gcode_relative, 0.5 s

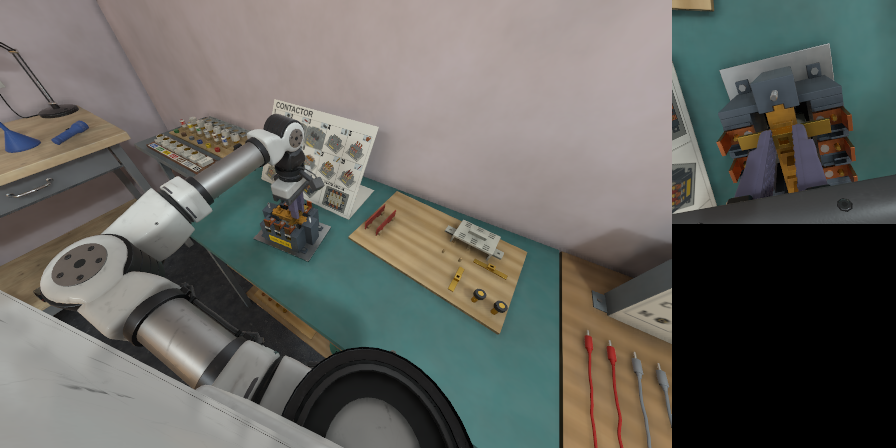R 638 283 115, 0 0 -100, -100 10 0, 17. Base. Head 20 47. Camera 245 27 551, 64 23 -73, 34 -94 0

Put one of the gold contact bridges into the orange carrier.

G91 G1 X-0.8 Y-0.2 Z-6.7 A0.0 B0.0 C0.0 S9.4
